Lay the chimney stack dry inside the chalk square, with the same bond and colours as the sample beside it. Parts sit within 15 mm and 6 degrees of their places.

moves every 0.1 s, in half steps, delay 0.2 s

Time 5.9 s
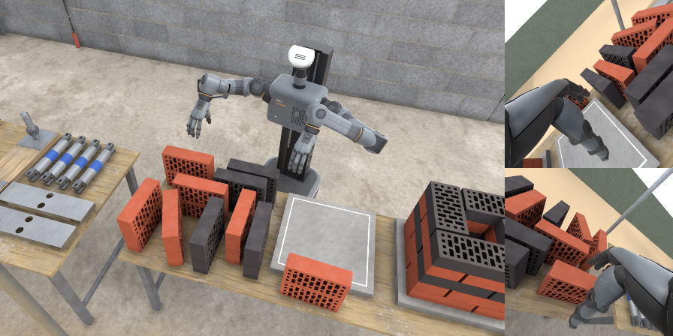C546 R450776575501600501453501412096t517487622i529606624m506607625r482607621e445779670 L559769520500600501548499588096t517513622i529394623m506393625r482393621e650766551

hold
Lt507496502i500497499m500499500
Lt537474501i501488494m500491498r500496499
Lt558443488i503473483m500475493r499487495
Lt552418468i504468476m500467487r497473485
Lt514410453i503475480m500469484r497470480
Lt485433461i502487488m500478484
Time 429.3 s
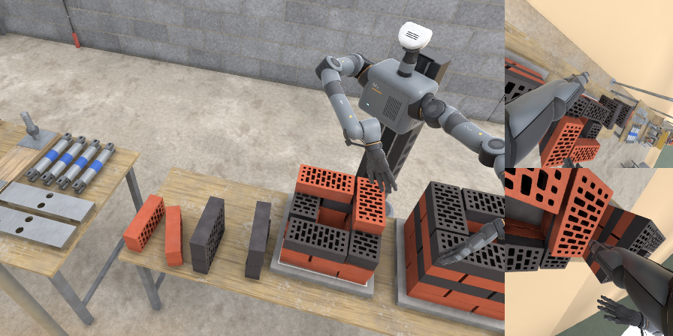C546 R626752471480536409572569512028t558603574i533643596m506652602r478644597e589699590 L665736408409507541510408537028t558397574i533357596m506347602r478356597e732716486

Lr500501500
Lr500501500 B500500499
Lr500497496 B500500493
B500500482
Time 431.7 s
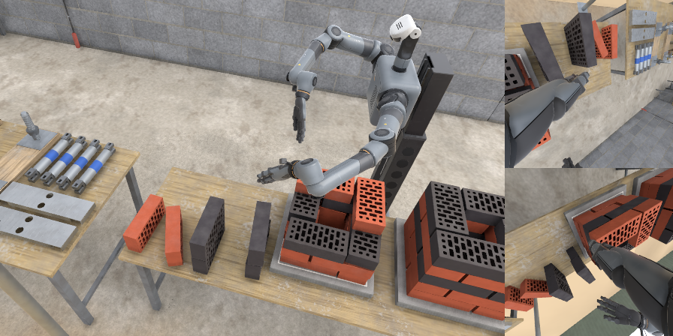C546 R544752561420536452558569456028t558603574i533643596m506652602r478644597e605699668 L525736489467507594534408519028t558397574i533357596m506347602r479359601e628716493

R502500498 B508500503
B514500504
B520500504
B526500504
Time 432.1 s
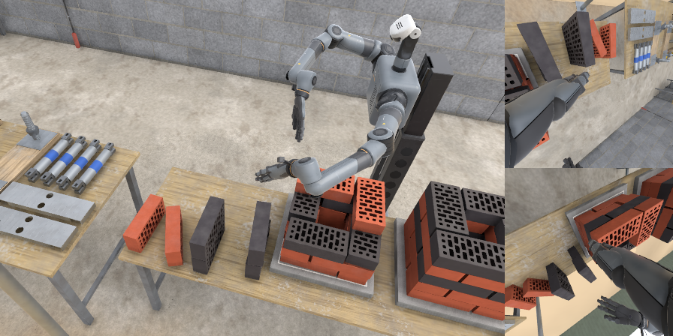C546 R542752560420536452558569456028t558603574i533643596m506652602r478644597e602699668 L524736488467507594534408519028t558397574i533357596m506347602r478359601e625716494

B532500505
B537500507
B542500508
B547501509
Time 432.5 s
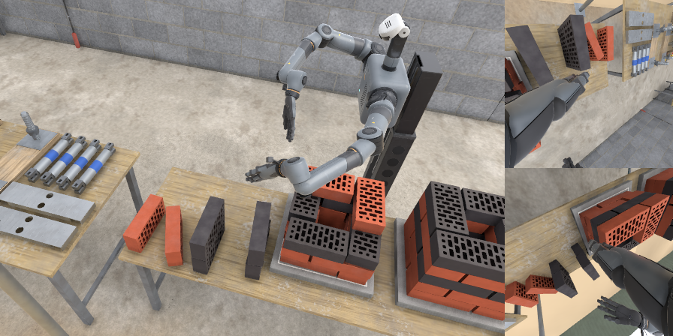C546 R529752560421536450558569457028t558603574i533643596m506652602r478644597e588699669 L512736488465507594534408519028t558397574i533357596m506347602r478359601e614716495

B551501509
B555501509
B559500509
B563501510
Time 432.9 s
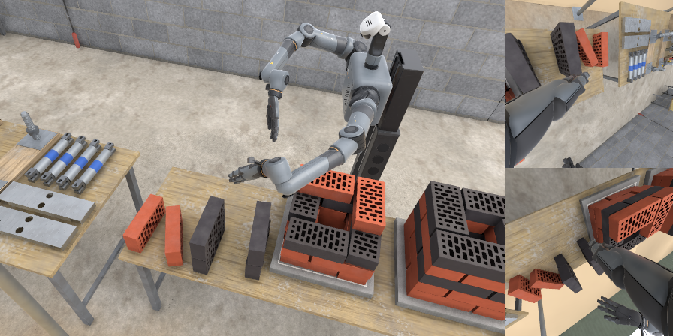C546 R509752558422536448560569459028t558603574i533643596m506652602r478644597e564699670 L494736486463507592533408520028t558397574i533357596m506347602r478359601e595716496

B566501512
B568501513
B569501512
B570501512
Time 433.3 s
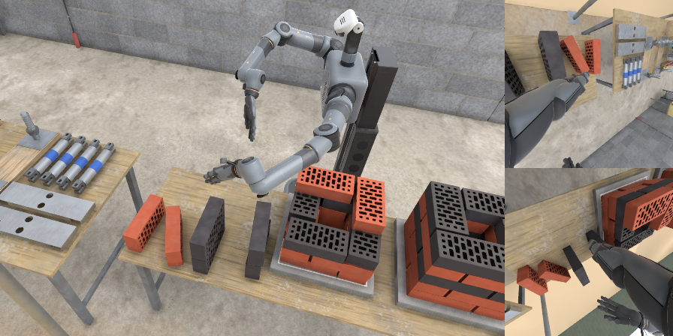C546 R482752556424536445561569461028t558603574i533643596m506652602r478644597e534699669 L469736483459507591532408521028t558397574i533357596m506347602r478359601e571716497

B572501512
B572501512
Lr500501500 B572501513
Lr500497496 B571501512
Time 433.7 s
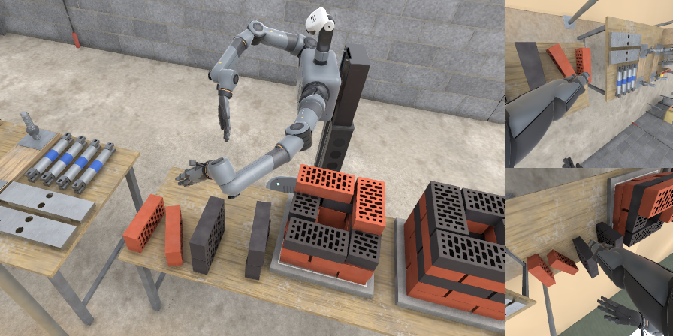C546 R450752553427536442563569463028t558603574i533643596m506652602r478644597e500699668 L440736479455507589531408523028t558397574i533357596m506347602r478359601e544716497

B569501512
B567501512
B565501512
B563501511
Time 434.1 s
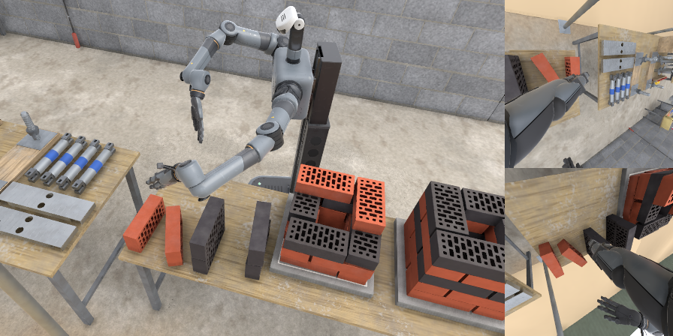C546 R425752548429536440564569466028t558603574i533643596m506652602r478644597e468699665 L418736474452507588531408524028t558397574i533357596m506347602r479359601e519716496

B560501510
B556500509
B551500508
L502498502 B547500509
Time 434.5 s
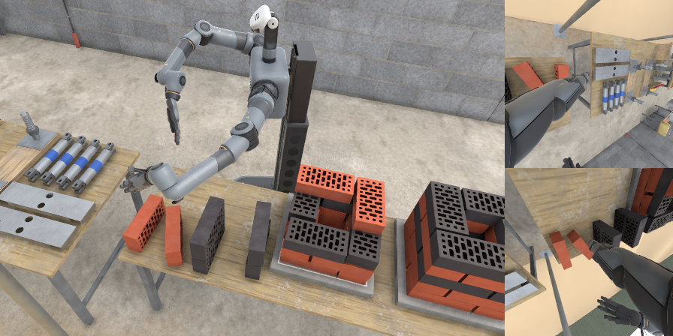C546 R398752543431536437565569468028t558603574i533643596m506652602r478644597e440699661 L394736469449507586530408525028t558397574i533357596m506347602r478359601e496716494

B542500509
B537500507
B532500506
B527500506
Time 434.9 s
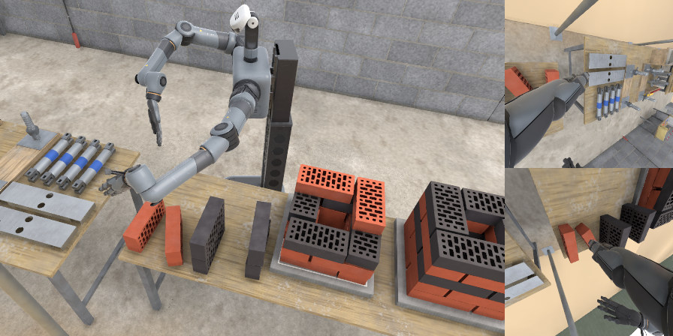C546 R382752539433536436566569469028t558603574i533643596m506652602r478644597e420699659 L379736465447507585529408525028t558397574i533357596m506347602r478359601e480716493

B521500504
B514500503
B508500502
Lr500501500
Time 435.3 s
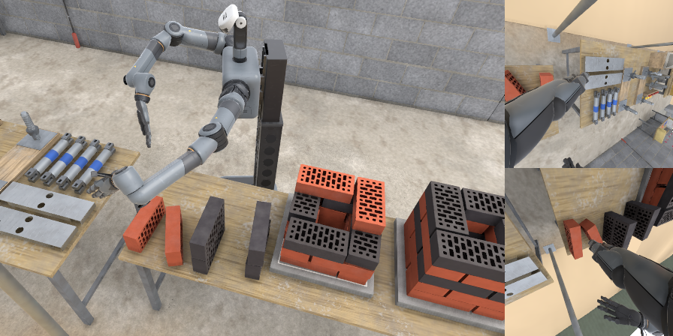C546 R375752538433536435566568470028t558603574i533643596m506652602r478644597e410699657 L373736463447507584529408526028t558397574i533357596m506347602r478359601e472716492

Lr500497496
hold
hold
hold
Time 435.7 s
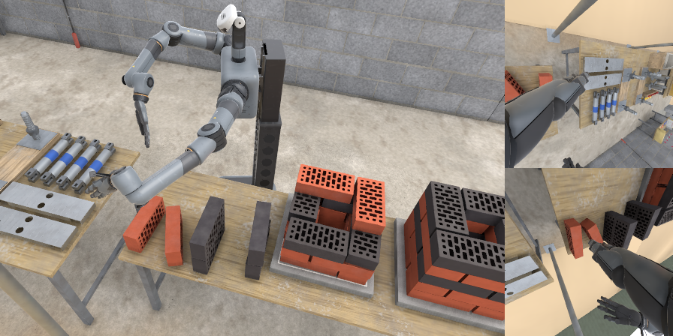C546 R375752537433536435566569470028t558603574i533643596m506652602r478644597e409699657 L373736463446507584529408526028t558397574i533357596m506347602r479359601e471716492

hold
R500504500 L500504500
R502514500e500514500 L502512502e500514500
R500526502e500528500 L500526502e500528500
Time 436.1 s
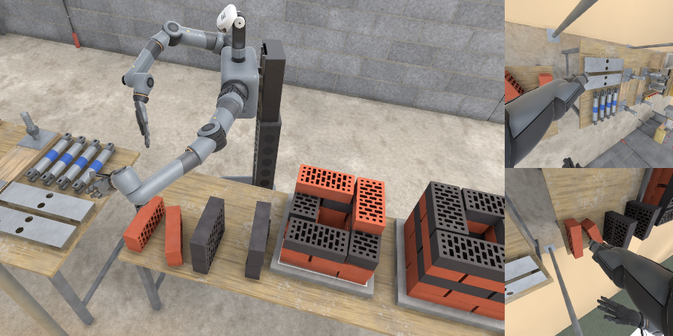C546 R375752537433536435566569470028t558603574i533643596m506652602r478644597e409699657 L373736463446507584529408526028t558397574i533357596m506347602r478359601e471716492

R500538500e500538502 L498538500e500540500
R498546500e500542500 L498546498e500542500
R500554500e498548498 L500554500e502544500
R502544500e500542500 L502544502e502540500
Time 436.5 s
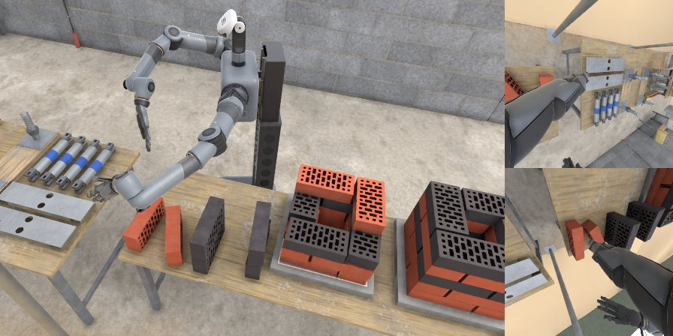C546 R375762537433536435566569470028t558603574i533643596m506652602r478644597e409706656 L373746463446507584529408526028t558397574i533357596m506347602r478359601e472724492

R502540500e500540500 L502540502e500540500
R500538502e500540500 L502536500r500501500e500540500
R500538502e500540500 L500538500r500497496e500540500
R500540500e500540500 L500540500e500540500
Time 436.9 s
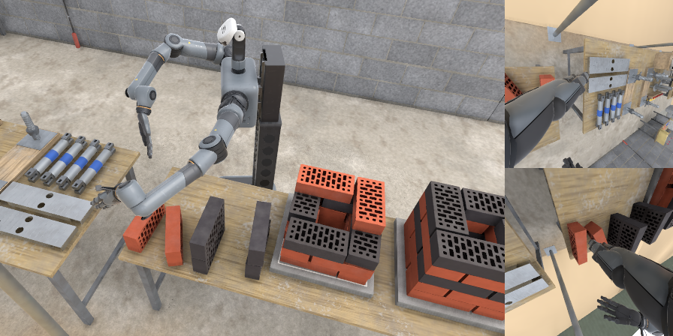C546 R375771537433536435566569470028t558603574i533643596m506652602r478644597e409716656 L373755463446507584529408526028t558397574i533357596m506347602r479360603e472733492

R500540500e500540500 L500540500e500540500
R500538500e500540500 L500538500e500540500
R500538502e500540500 L500538502e500540500
R500540502e500540500 L500540502e500540500
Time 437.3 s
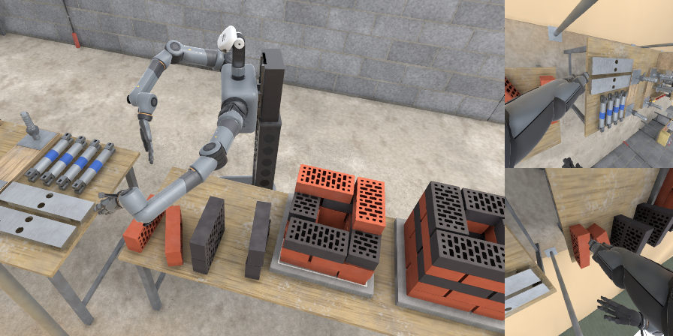C546 R375780537433536435566569470028t558603574i533643596m506652602r478644597e409725656 L373764463446507584529408526028t558397574i533357596m506347602r478359601e472742492

R500538500e500540500 L500538500e500540500
R500538500e500538500 L500538500e500538500
R500536500e500536500 L500536500e500538500
R500526500e500532502 L500526500e498534500
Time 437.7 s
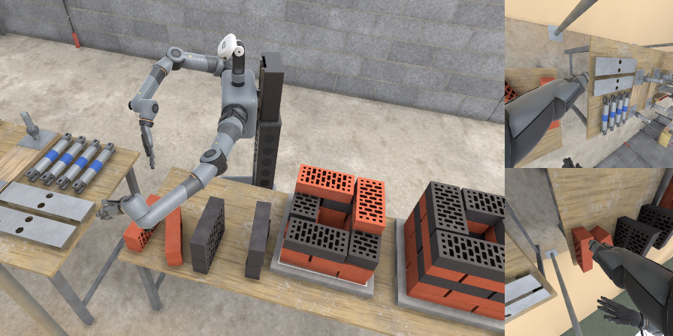C546 R375789537433536435566569470028t558603574i533643596m506652602r478644597e409733656 L373773463446507584529408526028t558397574i533357596m506347602r478359601e472751492

R500514502e502522502 L500514502e498524500
hold
hold
hold
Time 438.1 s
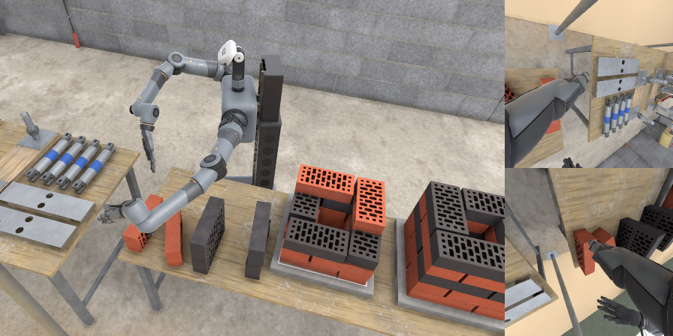C546 R375791538433536435566569470028t558603574i533643596m506652602r478644597e409738657 L373775463446507584529408526028t558397574i533357596m506347602r478359601e472756492

hold
Lr500501500
R502508498 L502508498r500497496
R505518495 L506518492
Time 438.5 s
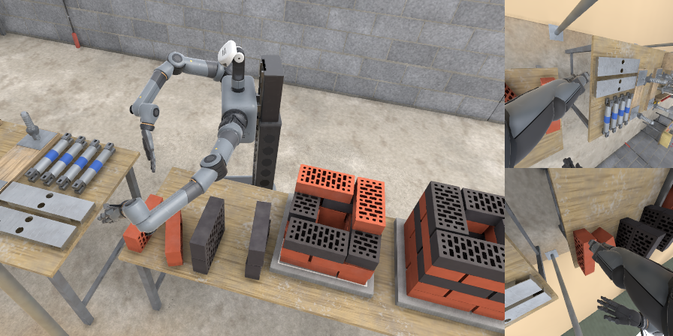C546 R375792537433536435566569470028t558603574i533643596m506652602r478644597e409738657 L373775463446507584529408526028t558397574i533357596m506347602r479359602e472756492

R508534492 L510534490
R508552490 L508552490
R506568492500498500500 L505566493500498500500
R503578497 L503578495
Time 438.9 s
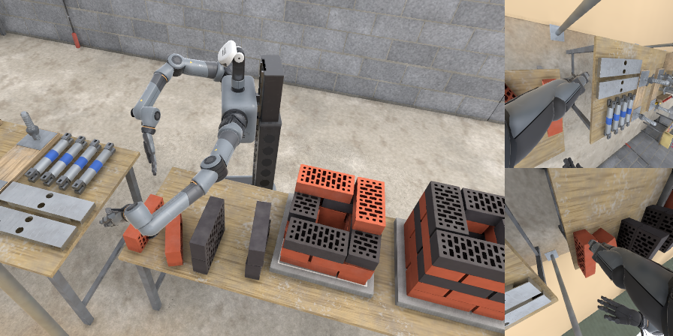C546 R376799536433536435566569470028t558603574i533643596m506652602r478644597e409741654 L375783461446507584529408526028t558397574i533357596m506347602r478359601e472758491

R502580500 L502580500
R500574500 L500574500
R500562500 L500562500
R500548502 L500546500
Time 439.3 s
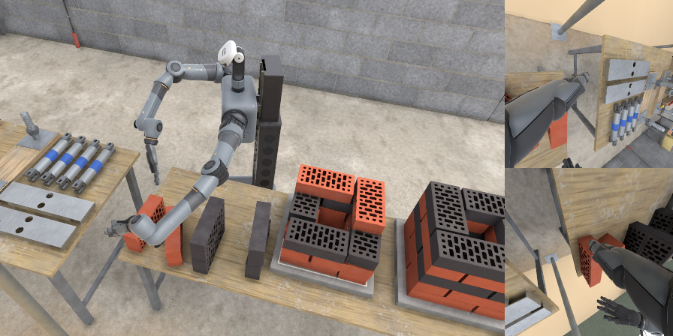C546 R377817535434536434566569471028t558603574i533643596m506652602r478644597e408750652 L375801461446507584529408526028t558397574i533357596m506347602r478359601e472765491

R500528502 L500528502
R500512502 L500510502
hold
hold
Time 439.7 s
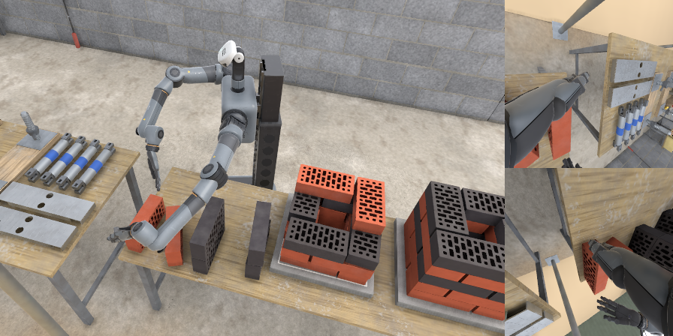C546 R377823535434536434566569471028t558603574i533643596m506652602r478644597e407754651 L375806461446507584529408526028t558397574i533357596m506347602r478359601e471768491

L500500500r500501500
R502502500 L502504500r500497496
R506510499 L505510497
R508522498 L509518496
R509536496 L511530495
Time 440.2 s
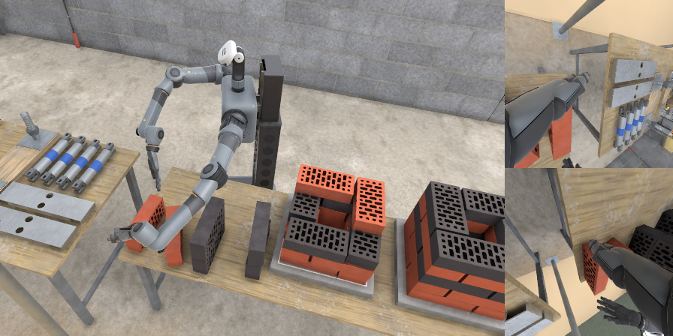C546 R378824535434536434566569471028t558603574i533643596m506652602r478644597e408755651 L376808460446507584529408526028t558397574i533357596m506347602r479359601e471768491

R507544496 L507538496
R504548499 L502544500
R497542497500502500500 L501540504502502500500
R490528492498504500500 L501528512508504498500
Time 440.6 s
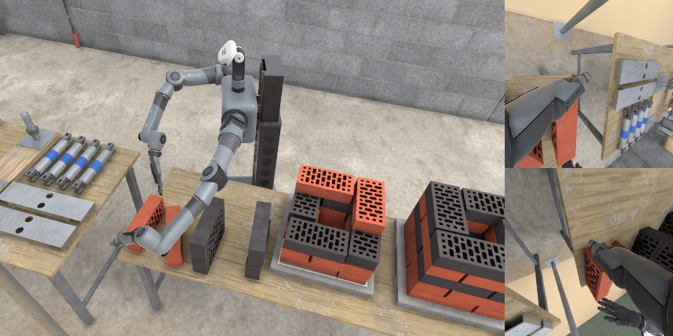C546 R379834534434536434566569471028t558603574i533643596m506652602r478644597e408760649 L377817460446507584529408526028t558397574i533357596m506347602r478359601e471772492

R484514483496506499500 L499514521513506495500
R476500475494510499500 L498502529521508491500
R473494473494512499500 L497496533524510490500
R476490475494512499500 L499500541526510490500r500501500
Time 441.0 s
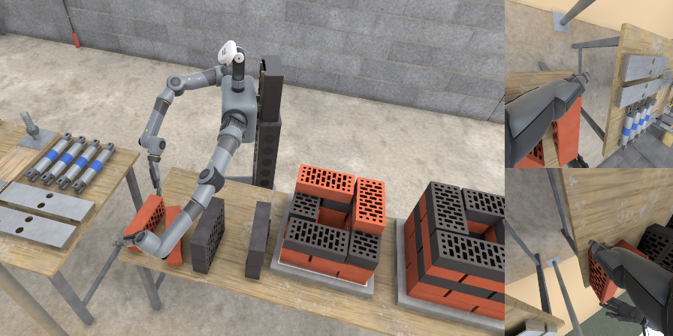C546 R375836531431535437565568466028t558603574i533643596m506652602r478648591e409765645 L377818462449500586527405516028t558397574i533357596m506347602r478353593e466777494

R479488472492512500500r500496505 L499502543526508490500
R484484475492514500500r501494509 L499502543526506488500r501508510
R489478478489518498500r501491513 L497496542528502488500r501509512
R489468480r501489517 L498488537528498490500r501511514
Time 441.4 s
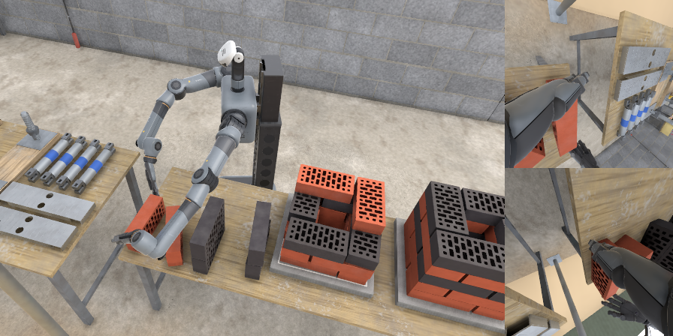C546 R372836529432535435566568468029t558603574i533643596m506655599r477655581e410769644 L376816465455500589527405513028t558397574i533357596m506347602r477346583e461779495

R487462480487520495500r502486520 L497482533r501512516
R483458481484524493500 L494478530r502514518
R484464483484526491500m500496505r502484523 L492478530r502519523
Rm500495506r502482524 Lm500499499r502521526
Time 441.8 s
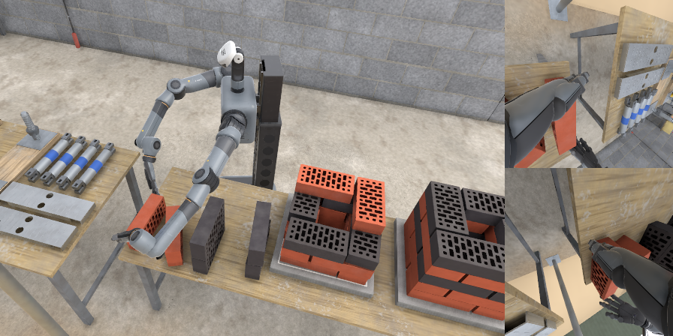C546 R372832529433535434566568469030t558603574i533643596m506657596r477655580e410768645 L376814466455498589526404511029t558397574i533357596m506345599r477343576e462777495

R486480485m500495506r502480525 Lm500501501
Rm500495507r503479527 L500488527r503526533
Rm500495507r503477527 L500488527523496493500m500502502r503528535
Rm500494507r503475528 Lm500503504r504530536
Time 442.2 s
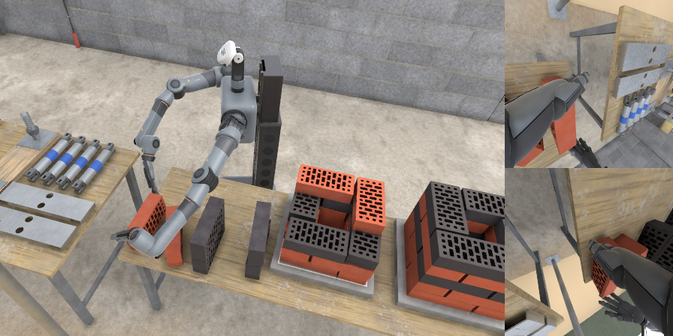C546 R372832529434536434567568469029t558603574i533643596m506655599r477654583e409767645 L375814466455498589526404511030t558397574i533357596m506344598r476343575e462777495

R486470485m500494507 L499478531m500504504r504532537
R484454485487524497500m500494506r503473528 L496464538r504534538
R481430490490524500500m500497503r503473527 L494444544524494490500r504535538
R479412497492522502500m500496504r503471528 L492428555m500503502r504537538e539446483
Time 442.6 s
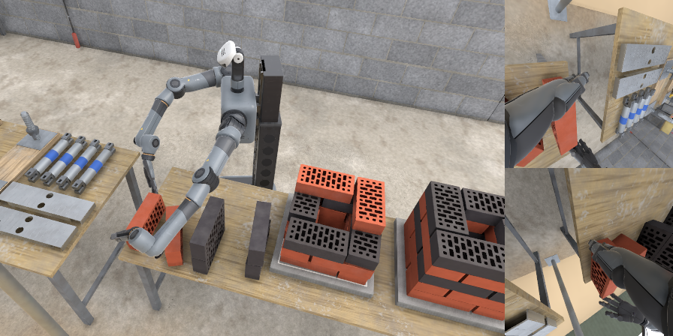C546 R372829530434537434567568471028t558603574i533643596m506652603r477651587e409766646 L375811466454499589526404512028t558397574i533357596m506347602r477344579e464775494

R476396503495522505500m500498502r503470528 L490414564526492488500m500502500r504538538
R474386510498522509500r503469528 L485406571526490488500r504539538
R470380513498522511500r503469528 L484402575526490488500m500501498
R472378514498520511500m500502498r503469527 L482400576528490488500m500501499
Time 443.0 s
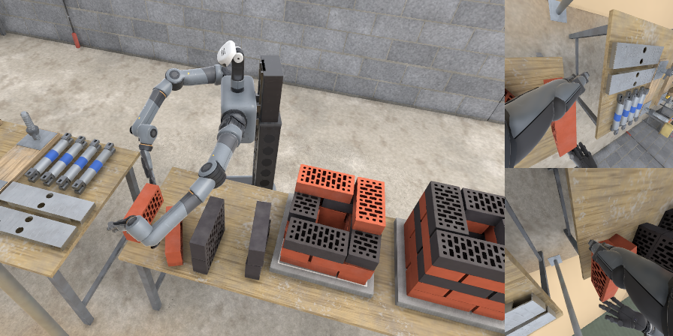C546 R369814535434538435565573477027t558603574i533643596m506650605r477650590e408752650 L373797471451501587524404515028t558397574i533357596m506348602r477345580e473762491

R474378514498522511500m500503497r503469527 L483400578528490488500m500498497
R478380513499522513500m500503497r503469526 L483400578528490488500m500500499
R481378515499522513500 L482398576526490488500m500499500
R483378516496524511500r503468526 L482398576526490488500m500499501
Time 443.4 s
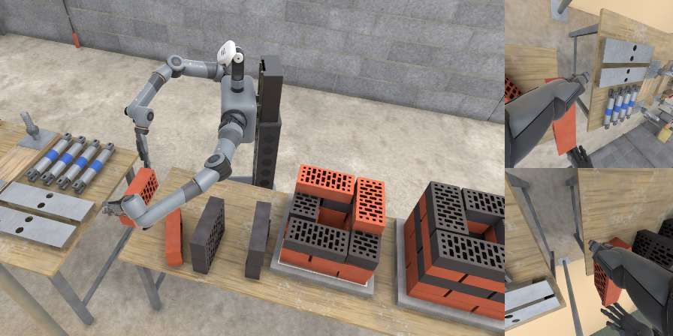C546 R365790543432539438556582489028t558603574i533643596m506653602r478648592e410736654 L368777481446503584519403516028t558397574i533357596m506348600r477345580e477752491

R483380516494524512500 L482398576526488490500
R487382517492524512500r503469525 L484398575526488490500m500500502
R490380519492524512500r503468525 L484396575526488490500
R492380518493522514500 L484396575526488490500m500501501
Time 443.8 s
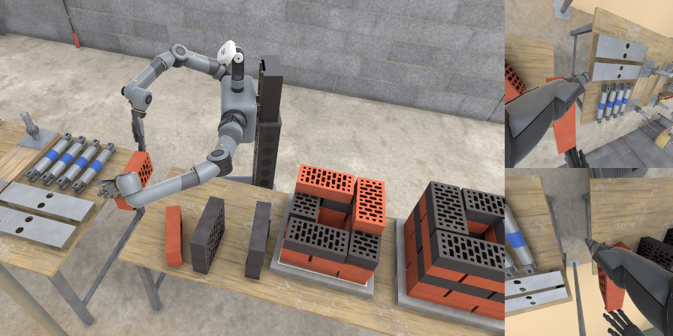C546 R362769551428538442547588499028t558603574i533643596m506653602r478646595e415724658 L364759489442506581514402517029t558397574i533357596m506346601r477345580e478747492

R492382518491522514500r503470523 L482396576526488490500
R492388520489522515500 L482398576526488490500
R495398522489522517500 L483408578527488492500
R497410521487522517500 L485422577525486492500
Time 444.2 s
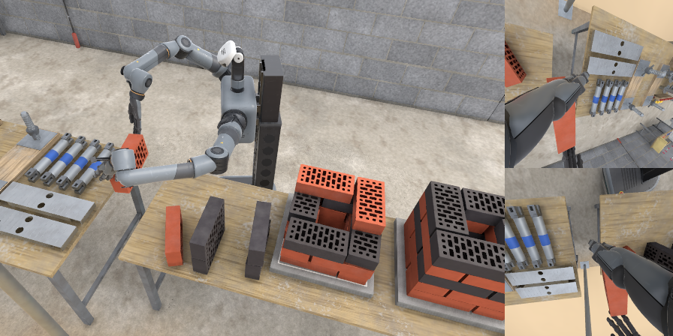C546 R359749560423534446536593507028t558603574i533643596m506653602r478644597e421714660 L361742498439508578509402517028t558397574i533357596m506347601r477345581e473745493

R500428516487520515500 L485438571525486492500
R501448512484518512500 L486454567525488494500
R502464502481516508500r503472521 L490468556525490494500r504537535
Rr503472520 L496476544
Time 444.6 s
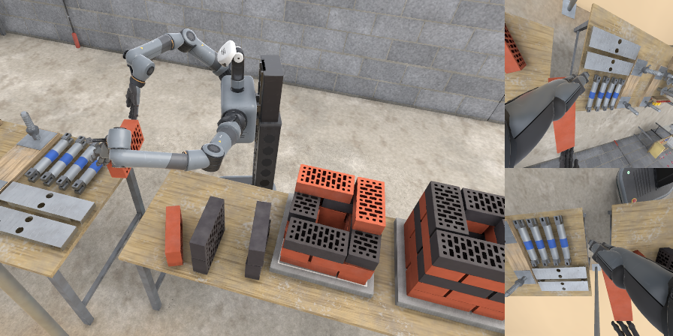C546 R358739567418529450526596513028t558603574i533643596m506653602r478644598e426708663 L357735505435510576506402518028t558397574i533357596m506347601r477348585e468744495

hold
Rr503473520
hold
R508480480473514500500
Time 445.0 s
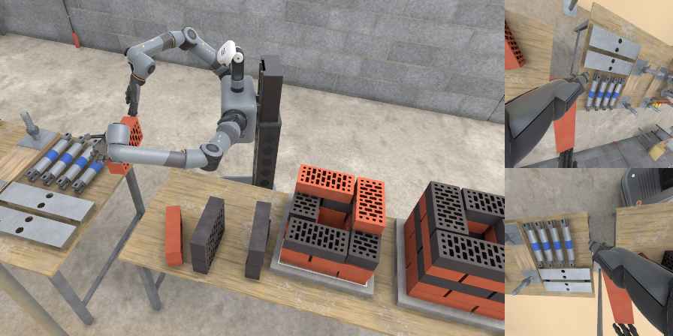C546 R358739568418529451525596514028t558603574i533643596m506653602r478644598e426708664 L357735506435511575505402518028t558397574i533357596m506347601r477348586e468744495

hold
B497500503
Rr503474520 B490500514
B480499530
